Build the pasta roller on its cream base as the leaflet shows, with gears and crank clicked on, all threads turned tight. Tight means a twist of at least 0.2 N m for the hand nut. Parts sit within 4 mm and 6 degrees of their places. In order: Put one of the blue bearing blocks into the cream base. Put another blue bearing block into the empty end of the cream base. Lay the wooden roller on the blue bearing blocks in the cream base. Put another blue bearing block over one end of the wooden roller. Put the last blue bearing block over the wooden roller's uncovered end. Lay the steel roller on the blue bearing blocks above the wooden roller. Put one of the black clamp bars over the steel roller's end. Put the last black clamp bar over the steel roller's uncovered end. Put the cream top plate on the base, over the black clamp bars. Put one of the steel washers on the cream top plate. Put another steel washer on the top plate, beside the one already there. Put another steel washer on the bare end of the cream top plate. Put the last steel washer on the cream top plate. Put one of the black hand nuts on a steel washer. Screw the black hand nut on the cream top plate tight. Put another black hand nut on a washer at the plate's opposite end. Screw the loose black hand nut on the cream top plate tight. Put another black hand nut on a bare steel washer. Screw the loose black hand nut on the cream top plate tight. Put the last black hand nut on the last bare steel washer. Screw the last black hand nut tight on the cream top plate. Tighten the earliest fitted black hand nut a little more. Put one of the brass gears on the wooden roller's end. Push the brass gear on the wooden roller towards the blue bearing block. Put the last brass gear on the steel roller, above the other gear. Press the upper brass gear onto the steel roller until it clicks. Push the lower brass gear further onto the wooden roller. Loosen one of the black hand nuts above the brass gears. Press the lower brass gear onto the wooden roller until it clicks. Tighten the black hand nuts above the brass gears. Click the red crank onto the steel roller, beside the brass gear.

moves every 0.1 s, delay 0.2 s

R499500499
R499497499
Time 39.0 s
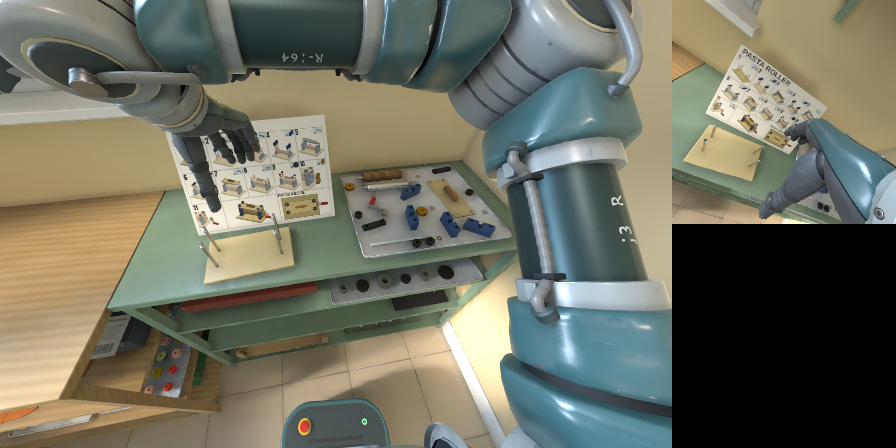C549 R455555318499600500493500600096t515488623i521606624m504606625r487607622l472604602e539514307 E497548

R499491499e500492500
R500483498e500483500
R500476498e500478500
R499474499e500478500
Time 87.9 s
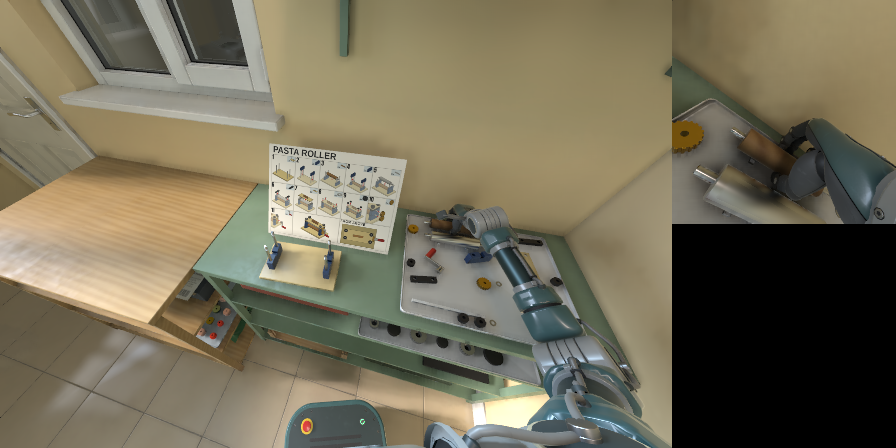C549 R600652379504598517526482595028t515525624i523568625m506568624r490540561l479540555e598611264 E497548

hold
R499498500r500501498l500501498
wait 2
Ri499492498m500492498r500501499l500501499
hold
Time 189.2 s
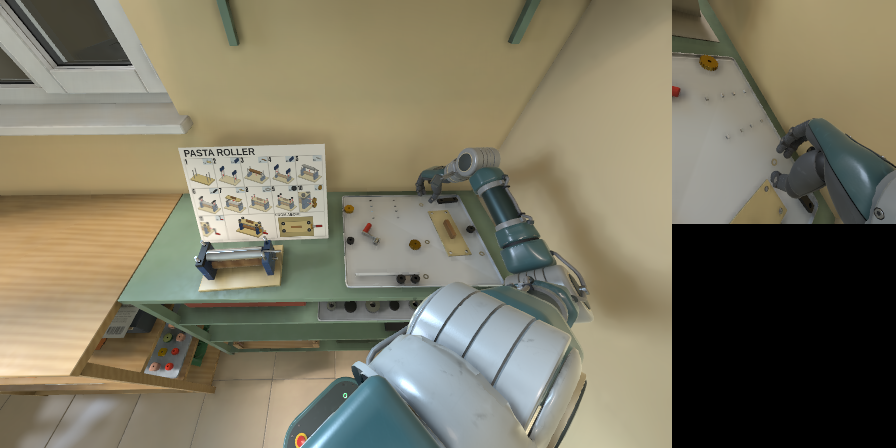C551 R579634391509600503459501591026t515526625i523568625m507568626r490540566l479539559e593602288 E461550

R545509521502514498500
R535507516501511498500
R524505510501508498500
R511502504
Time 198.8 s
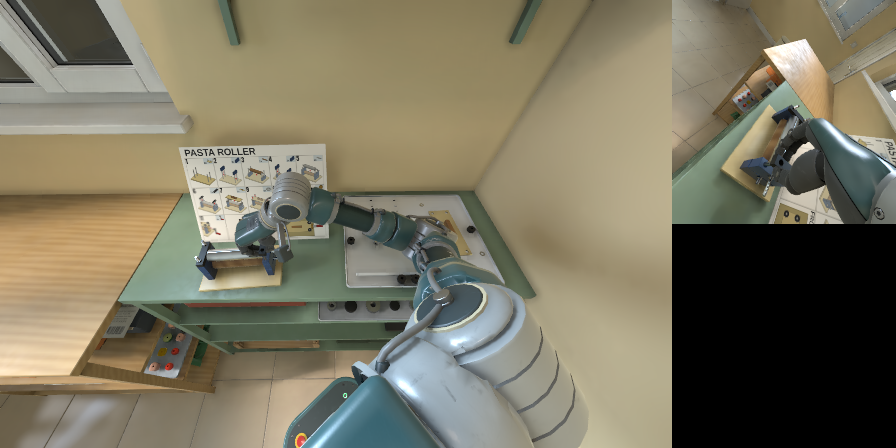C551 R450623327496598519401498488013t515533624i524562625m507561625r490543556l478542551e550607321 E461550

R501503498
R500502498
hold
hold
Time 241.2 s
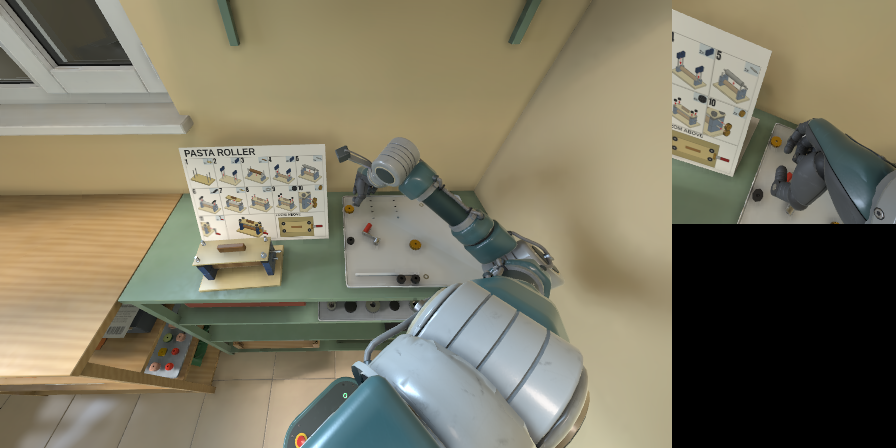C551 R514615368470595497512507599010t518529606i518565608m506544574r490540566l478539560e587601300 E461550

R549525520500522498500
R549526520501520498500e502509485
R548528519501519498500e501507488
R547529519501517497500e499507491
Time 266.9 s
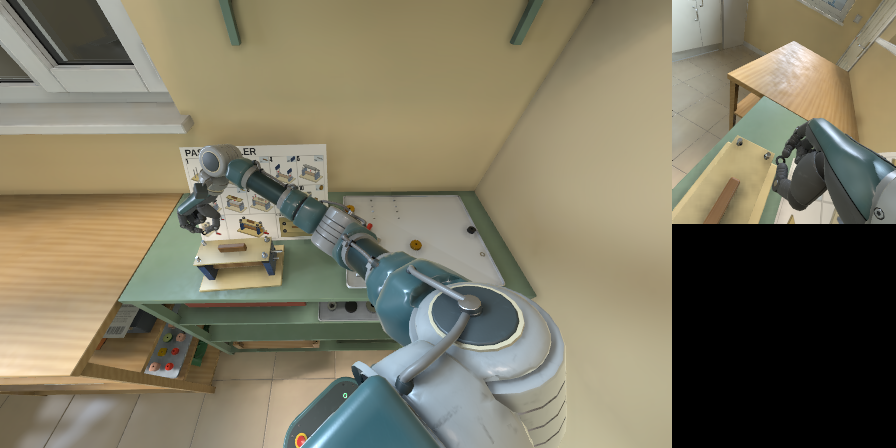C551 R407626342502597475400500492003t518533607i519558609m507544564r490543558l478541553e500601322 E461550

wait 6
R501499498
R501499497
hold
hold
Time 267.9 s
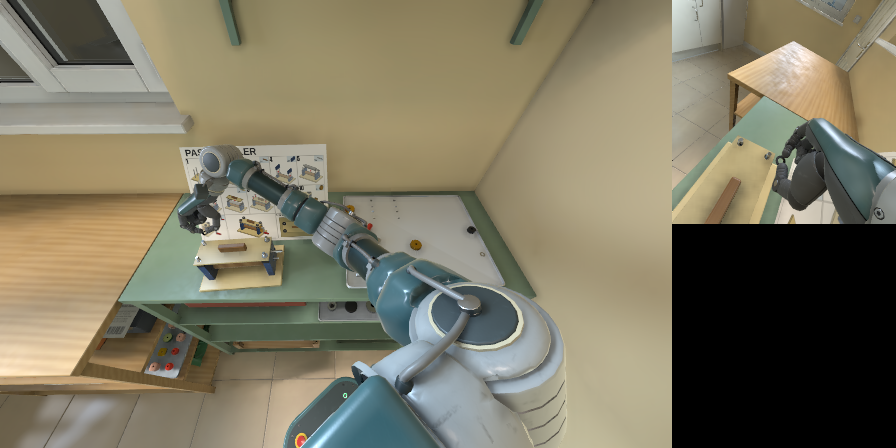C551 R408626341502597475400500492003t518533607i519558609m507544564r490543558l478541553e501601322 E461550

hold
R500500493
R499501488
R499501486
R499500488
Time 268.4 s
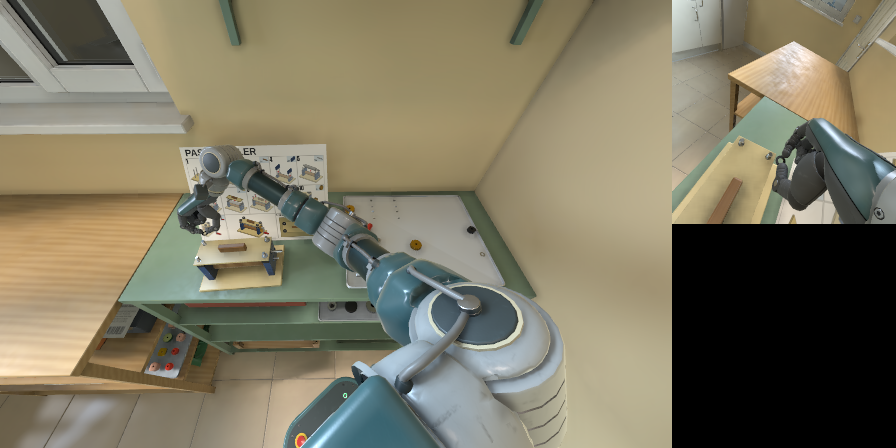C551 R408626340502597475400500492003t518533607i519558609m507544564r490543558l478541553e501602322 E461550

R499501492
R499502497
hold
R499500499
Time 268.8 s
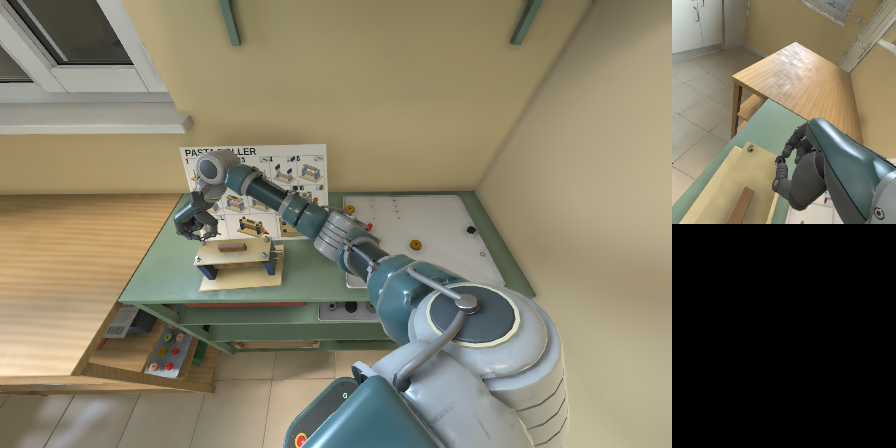C551 R407626336502597475400500493003t518533607i519558609m507544564r490543558l478541553e502604321 E461550

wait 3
R500500498
R499501499
R499502499
R499502499
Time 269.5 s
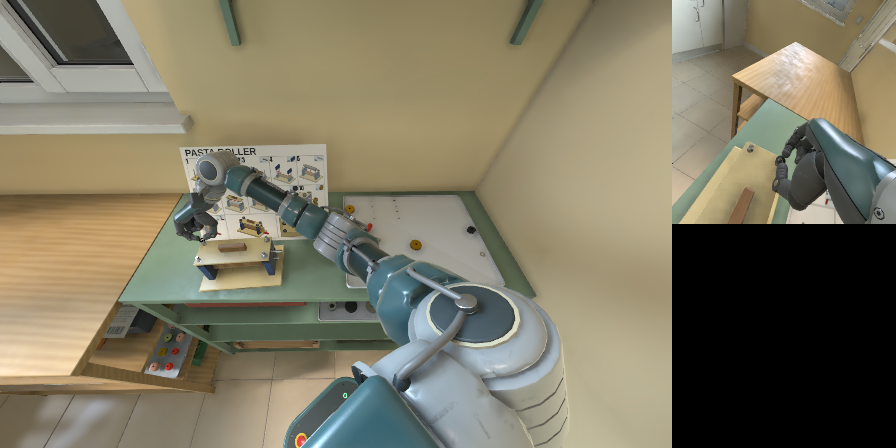C551 R407627336502597475400500492003t518533607i519558609m507544564r490543558l478541553e502604321 E461550

hold
R499501499
hold
Rt500502499i501496498l500500499
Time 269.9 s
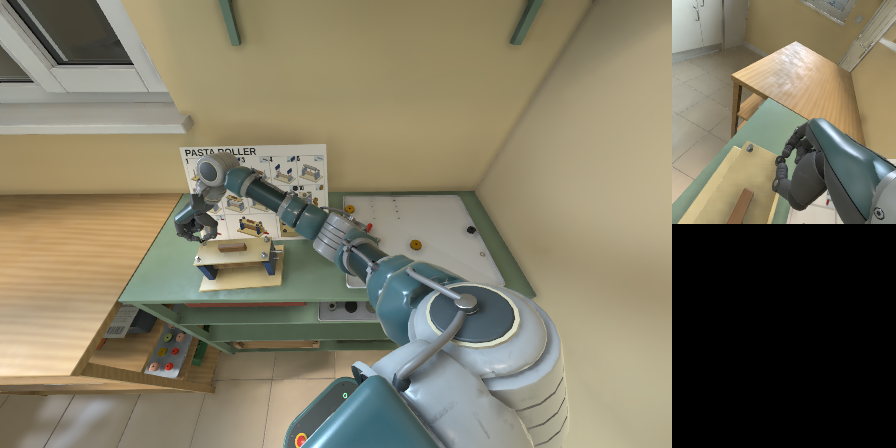C551 R407628336502597475400500492003t518533607i519558609m507544564r490543558l478541553e501604320 E461550

R500499498t500501499i500499499l500500499
Rt500499500i500501500l500500501
Rt500498500i500502500l500500501
Rt500497500i500502500
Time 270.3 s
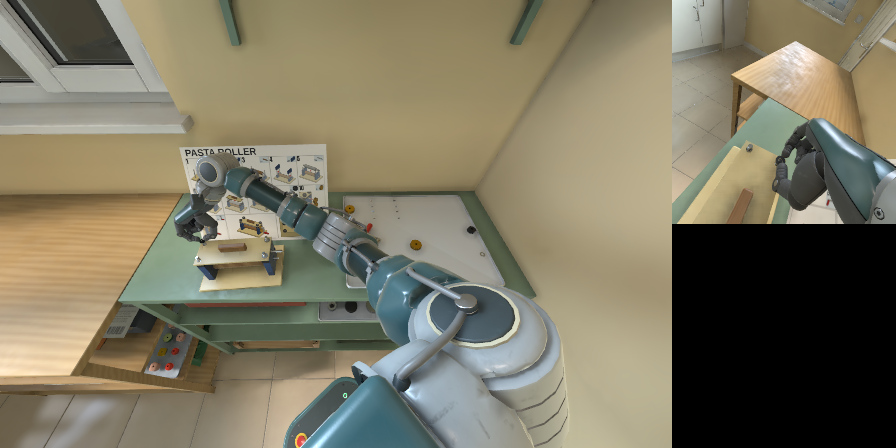C551 R406628336502597475400500492003t518533607i519558609m507544564r490543558l478541552e501604320 E461550

Rt500496500i499506500m500499504r500498503l501499502
Rt500498500i499505499m500500506l501498503
Rm500500506r500499503l500499502
Rm500500505r500500502l500500502
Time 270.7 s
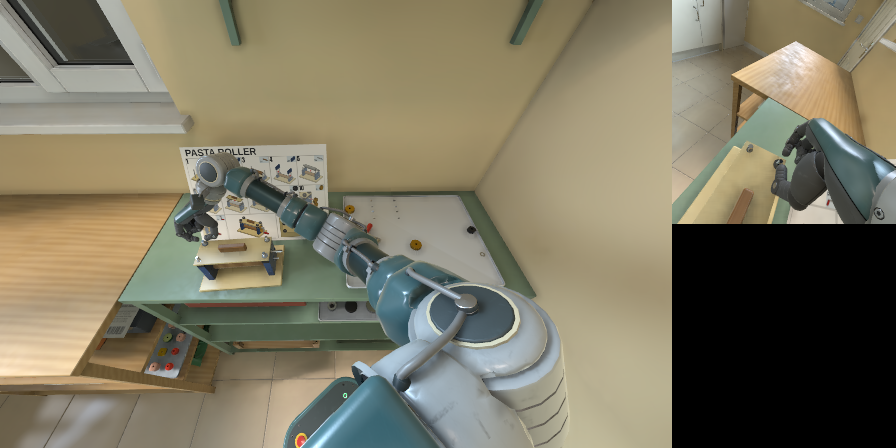C551 R406628336502597475400500492007t518530606i518561609m507544565r490542558l478541553e501604320 E461550

Rm499500504r500500502
Rr500500502l501500502
Rr500500502
Rm500500501r500500502l500500502
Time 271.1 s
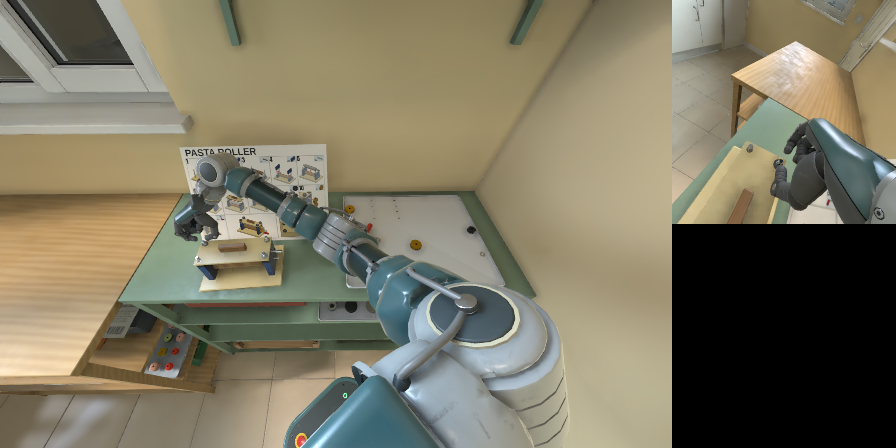C551 R406628336502597475400500492010t518529607i518564608m506543573r490541562l478539556e501604320 E461550

Rr500500502l500500502
hold
R501498498i500501500r500500502
R506490498501501500500r500499501
R515482499501502500500
R533481499500504500500
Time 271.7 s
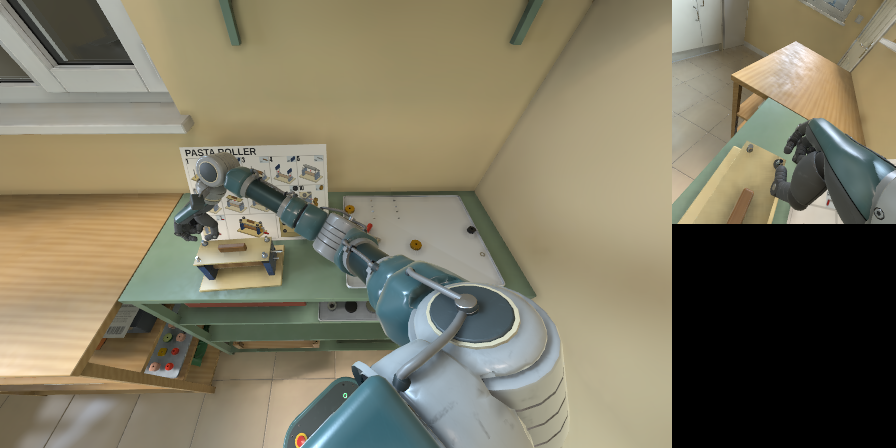C551 R407628336502597475400500492010t518529607i518565608m506543574r490541565l478539559e501604320 E461550

R549484498500506499500
R559486499500507499500
R560487499500508499500
R560489498500508499500
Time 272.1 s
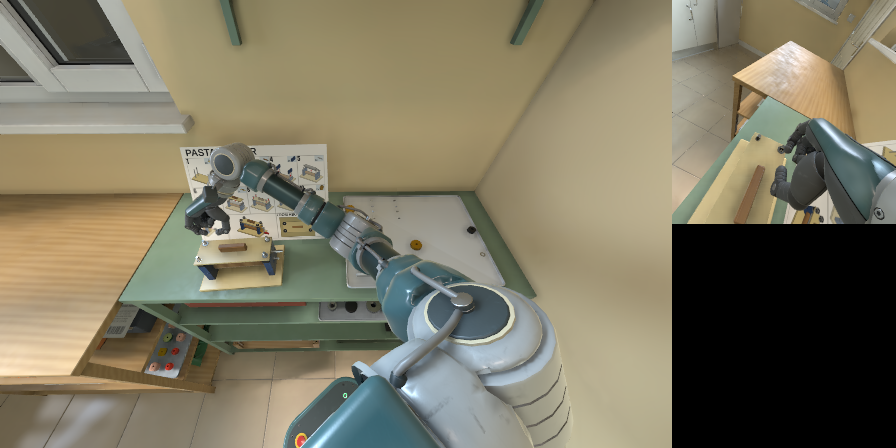C551 R420621337500597476400500498010t518529607i518566608m506544574r490540566l478539559e513606323 E461550

R560489498500507499500
R560489499500508499500
R560490499500509499500
R561494499500510499500e559495485
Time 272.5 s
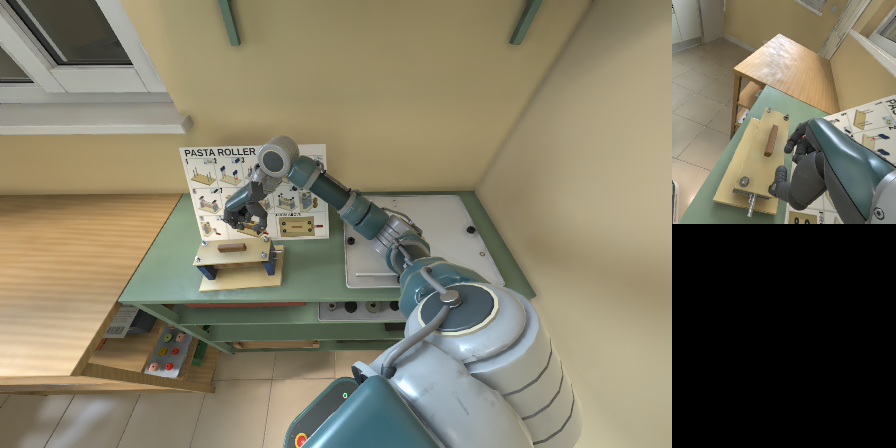C551 R445615337498597477401500510010t518529607i518566608m506544574r490540566l478539559e537608323 E461550

R561499499500512499500e561494478
R561505499500514499500e562492470
R559509499500516498500e557495462
R558512499500517498500e544506454
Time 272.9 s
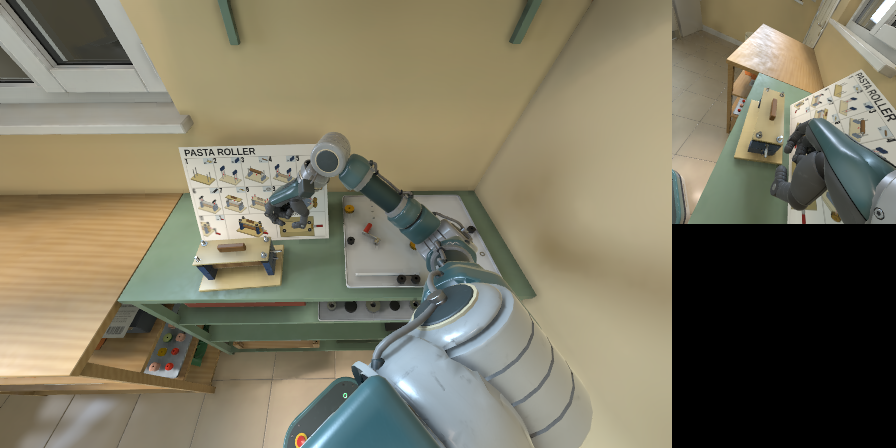C551 R471613338495597478403501526010t518529607i518566608m506544574r490540566l478539559e563606317 E461550

R557515499501518499500e534514447
R558517500501518499500e526517442
R558516500501518498500e518517442
R558516500500519498500
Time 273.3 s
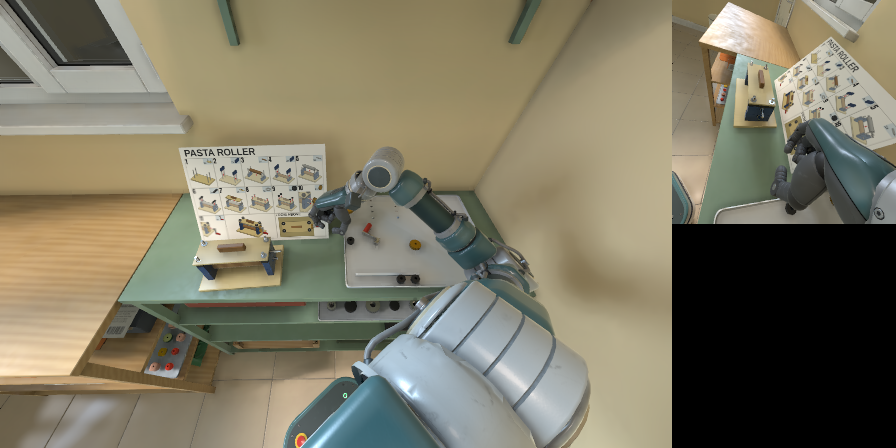C551 R497618339491598481413502549010t518529607i518566608m506544574r490540566l478539559e583608298 E461550

R558517500500519498500
R559517501501518498500
R559517501501519499500
R558518501501519499500
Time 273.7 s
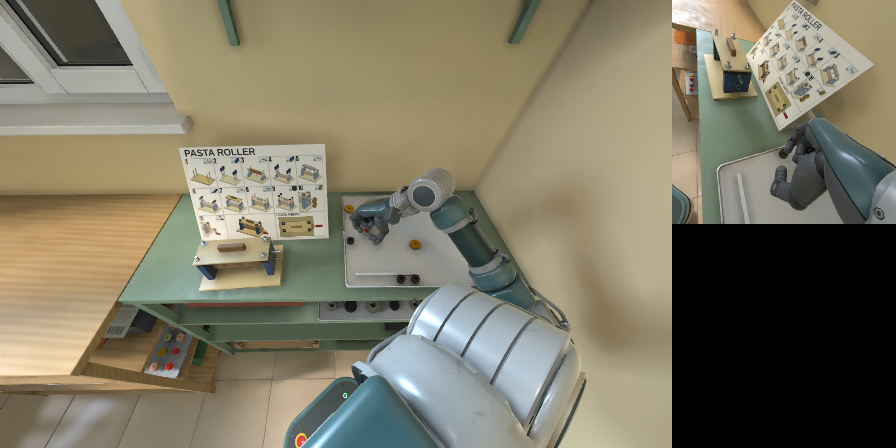C551 R522625340488598484430503571010t518529607i518566608m506544574r490540566l478539559e589615273 E461550

R558518501501519498500
R558518501501519498500
R558518501501519499500
R558517501501519499500
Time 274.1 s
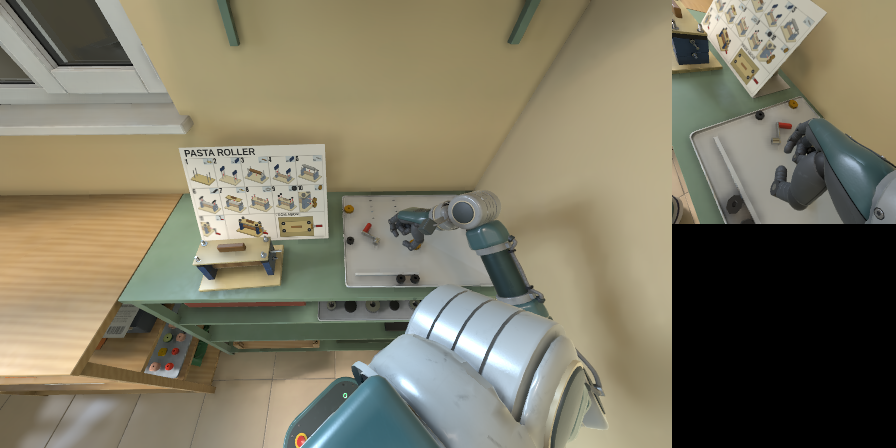C551 R548632341486598490452502588010t518529607i518566608m506544574r490540566l478539559e589617254 E461550

R558517501501519498500
R557517501500519498500
R557517502500519498500
R558517502501518499500
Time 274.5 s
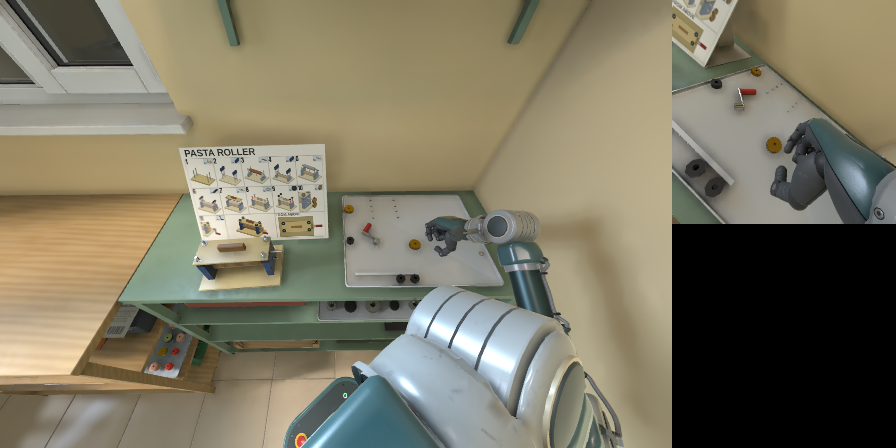C551 R574639341485599495479502598010t518529607i518566608m506544574r490540566l478539559e586618244 E461550

R557517502501518498500
R554516502501518498500
R550514502501517498500
R539511501501513499500
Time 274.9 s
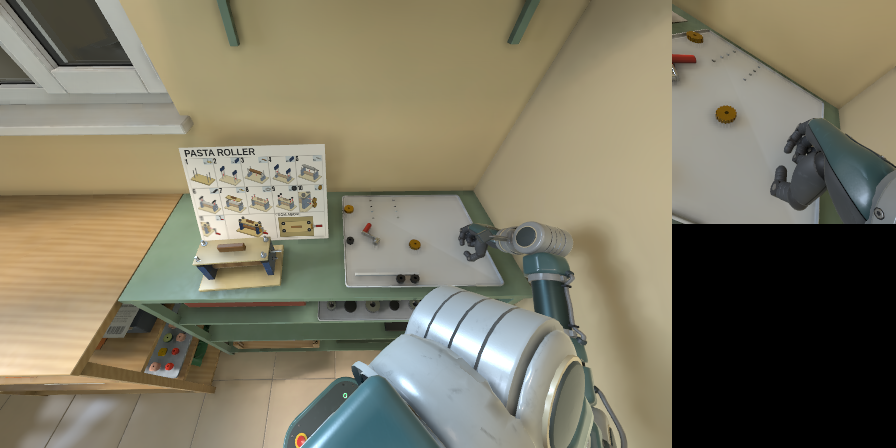C551 R599647342486599500506501600010t518529607i518566608m506544574r490540566l478539559e586618242 E461550

R526507501501509499500
R512503501
R502501501
hold
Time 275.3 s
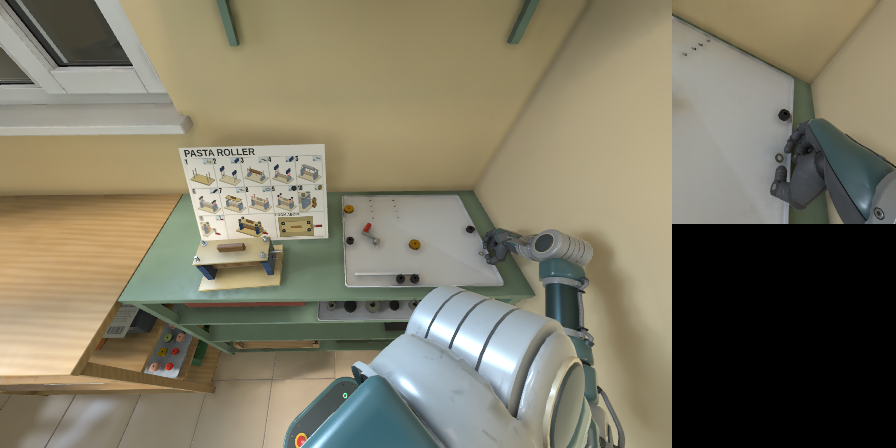C551 R617652342487599503526500597010t518529607i518566608m506544574r490540566l478539559e586619243 E461550

hold
hold
hold
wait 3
R498499501
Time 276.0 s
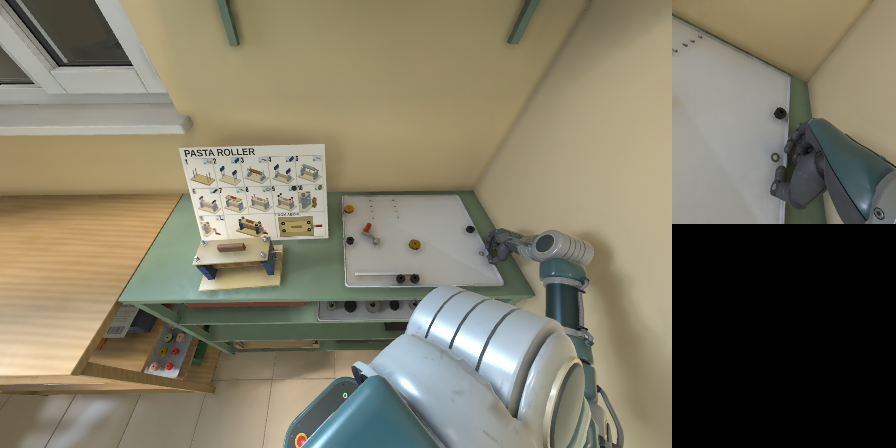C551 R618652343488599504527500596010t518529607i518566608m506544574r490540566l478539559e586619244 E461550

hold
R498500501
R498500500
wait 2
R498501501500498498500
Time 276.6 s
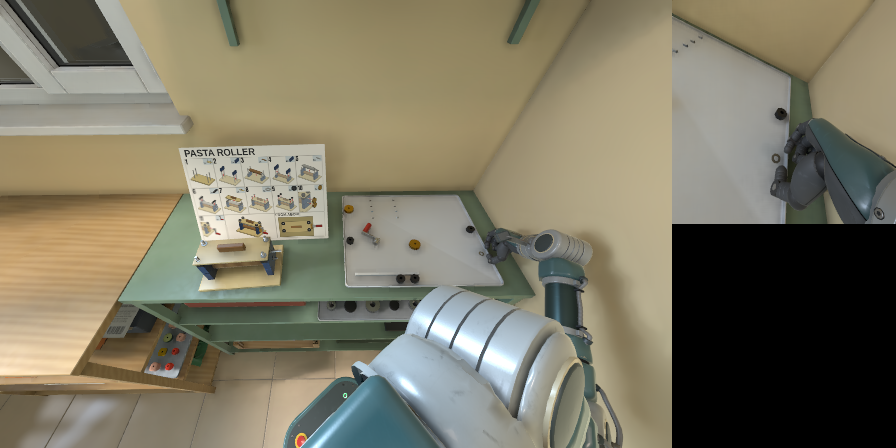C551 R618652343488599504527500596010t518529607i518566608m506544574r490540566l478539559e586619244 E461550

R498503503499496497500
R497504504499494496500
R497504504499494496500
R497504503499494497500
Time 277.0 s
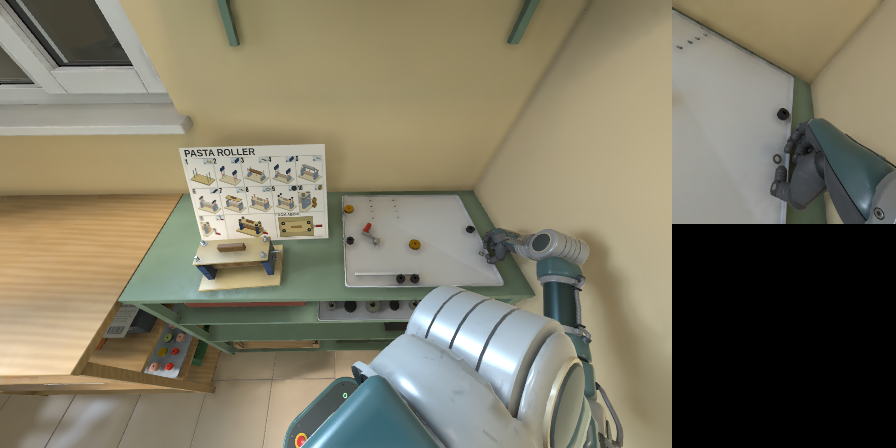C551 R617653344491600502523500597010t518529607i518566608m506544574r490540566l478539559e586619244 E461550

R497504503499494497500
R498504503500495497500
R498505502500497498500
R498505500
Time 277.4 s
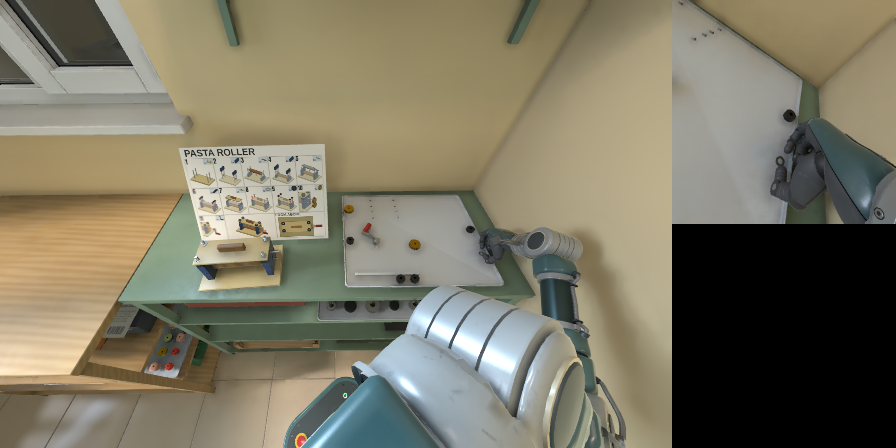C551 R617655345495600500514500599010t518529607i518566608m506544574r490540566l478539559e587618245 E461550

R498505500
R499505500
R499505500
R499499499t499499500
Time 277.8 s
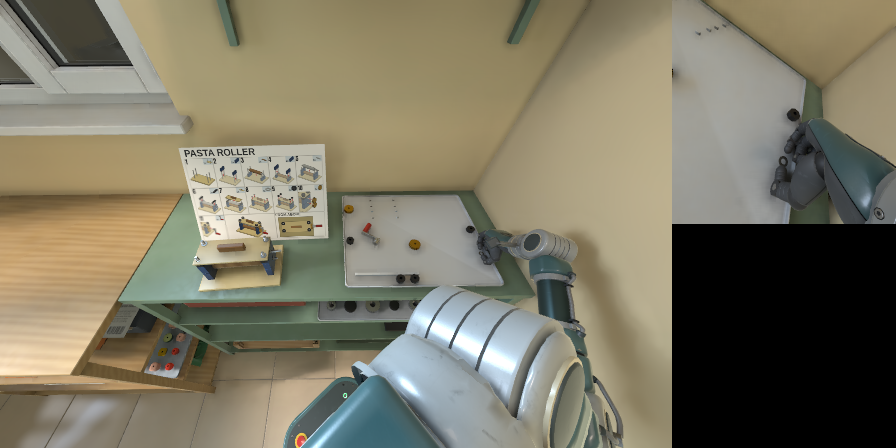C551 R617657345496600501512500599010t518529607i518565607m506544574r490540566l478539559e587618246 E461550

hold
R499499500
hold
hold
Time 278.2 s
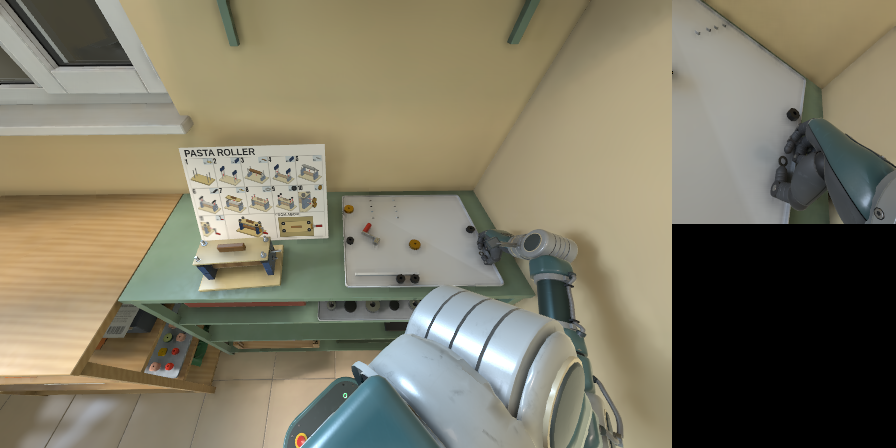C551 R617657345496600500512500599011t517528606i518565607m506544574r490540566l478539559e587618246 E461550

Ri499500500
Rt500505500i500495500
hold
Ri501495500
Ri501495500
Rt500501500i500495500
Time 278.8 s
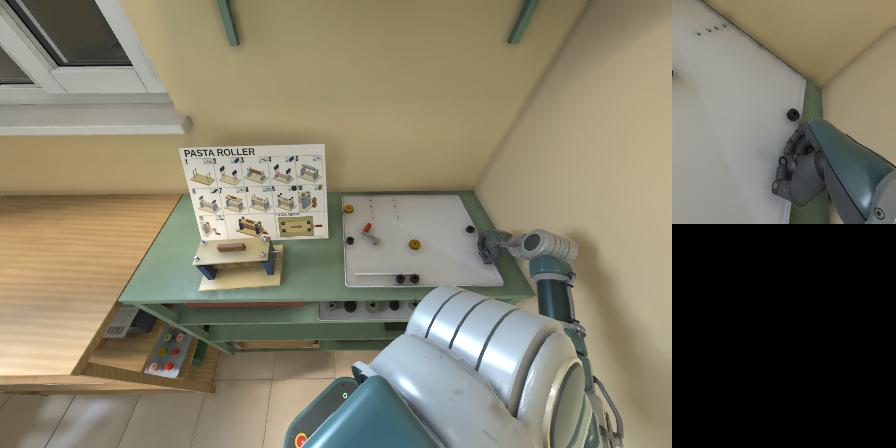C551 R617657345496600500512500599005t517532606i518562608m506543574r490540566l478539559e587618246 E461550

Rt501499500i500499500
Rt501500498i500498498m500500499r500500499
Rt501502498i501498498m500500497r500500497l501500497
R499501500t500504498i501495498
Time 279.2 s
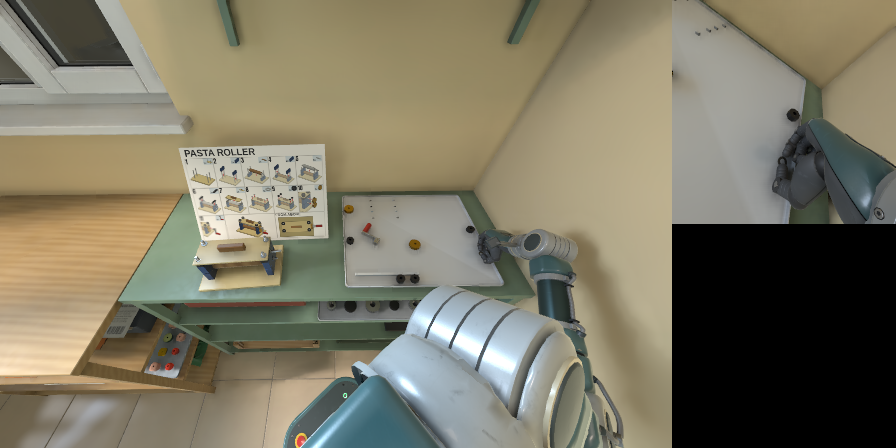C551 R617657345496600500512500599003t518532607i518559608m506543574r490540566l478539559e587618246 E461550

Rm500500497r500500497
Rt499503499i500496499m500500497r500500497l500500498
R499502500m500500497l500500498
Ri501495498m500500497r500500497l500500498
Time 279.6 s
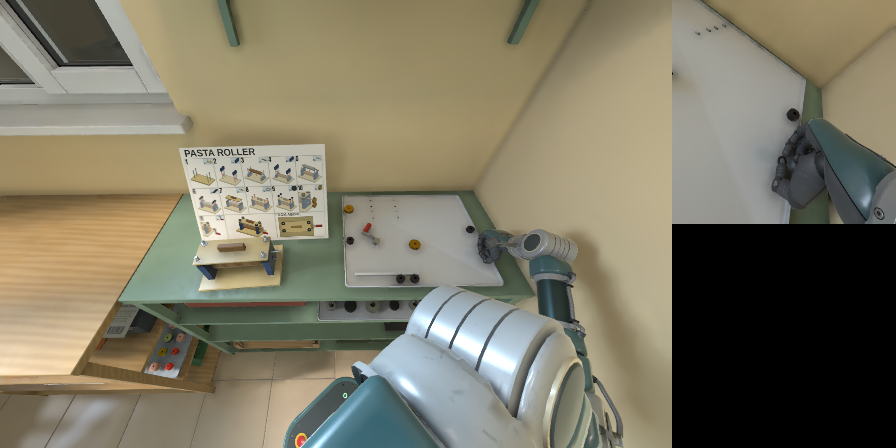C551 R617657345496600501512500599003t518533606i519559608m506544571r491540562l479539557e587618246 E461550

Rt500504498m500500497l500501498
Rm500500497r499501498l500501498
hold
hold
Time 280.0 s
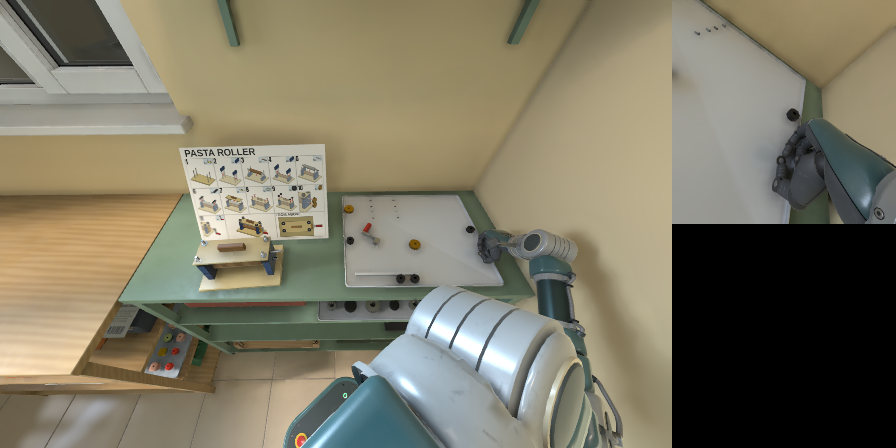C551 R617657346496600501512500599003t518533606i519558608m506544567r491540559l479540554e587618246 E461550

R495489499500499500500m500501499r500501499l500501499
R488479498500497500500
R470476497500492500500
R452479495499487500500
R442481495499484500500
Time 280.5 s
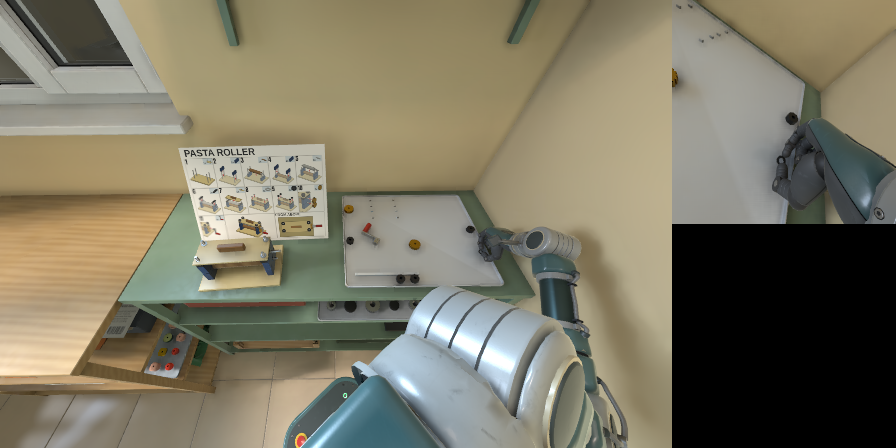C551 R615653345496600501511500599003t518533607i519558608m506544565r490541558l478541552e588617245 E461550

R440482495500482500500
R440483495500482500500
R440483495500482500500
R439483495500482501500
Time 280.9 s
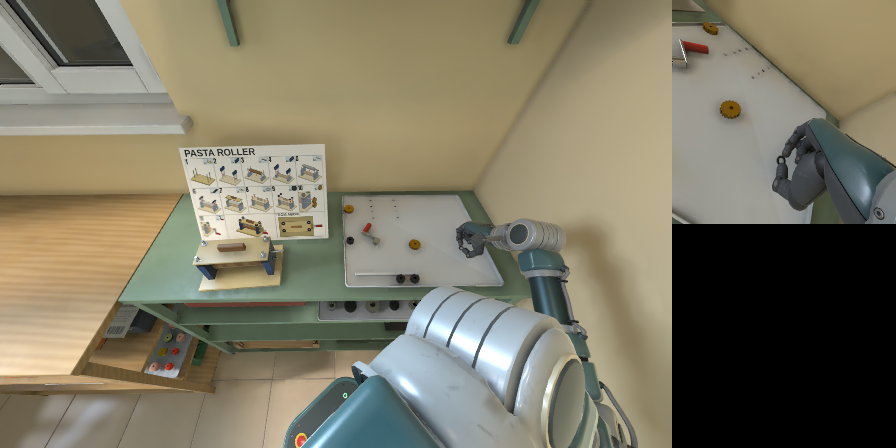C551 R593644343497600500488500599003t518533607i519558608m506545565r490541558l478541552e588616242 E461550

R439483495500482501500
R440483495500482501500
R440483495499483500500
R440483495499483500500
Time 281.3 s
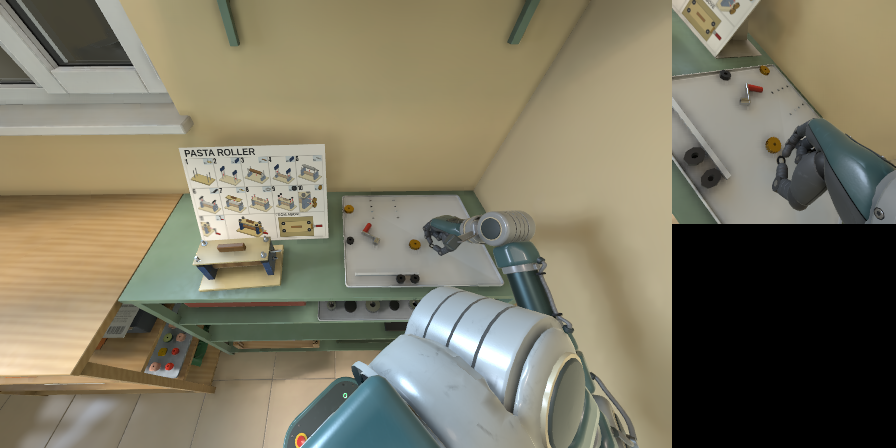C551 R567637341497600499463500593003t518533607i519558608m506545565r490541558l478541552e589616244 E461550

R440483495500483500500
R441483495500483501500
R441483494500482501500
R441483495500482500500
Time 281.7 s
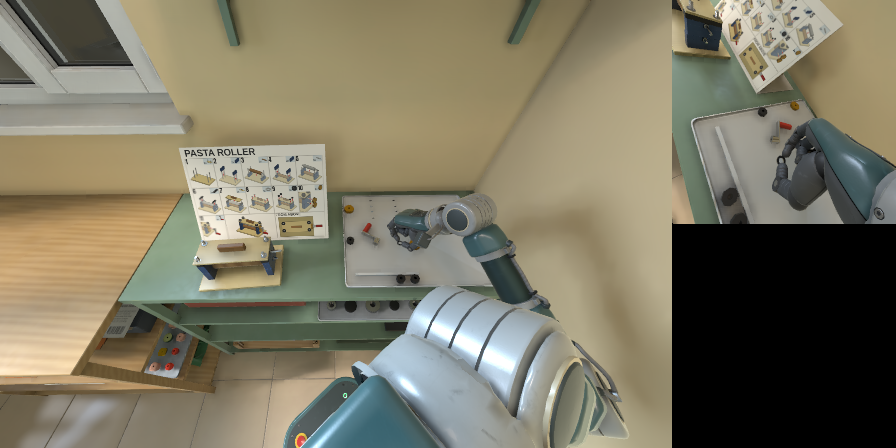C551 R541630339498600498440501580003t518533607i519558608m506545565r490541558l478541552e591614256 E461550

R441483495500483500500
R441483495500483501500e490488558
R441483495500483501500e486485560
R442484496500483501500e481480561
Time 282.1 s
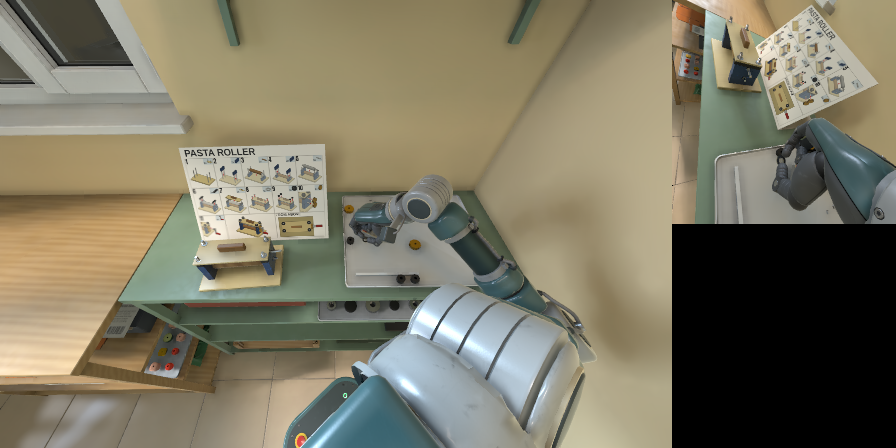C551 R516623337499600497421501562003t518533607i519558608m506545565r490541558l478541552e591611277 E461550

R444484496500484501500e475480557
R446486496500485501500e466487550
R447488496500486501500e456499541
R444491496500487501500e446510534
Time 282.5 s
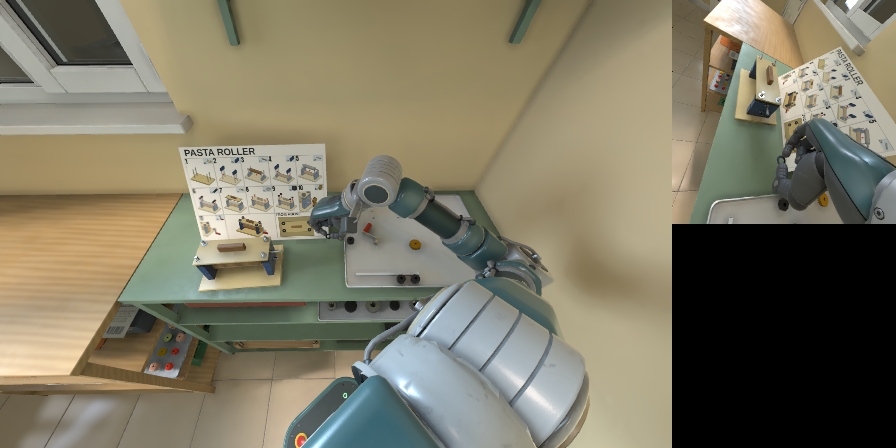C551 R491616334499600497408501540003t518533607i519558608m506545565r490541558l478541552e583602304 E461550

R439495496500488501500e438514527
R438500495500489501500e437514520
R438505495500490501500
R439509495500492501500
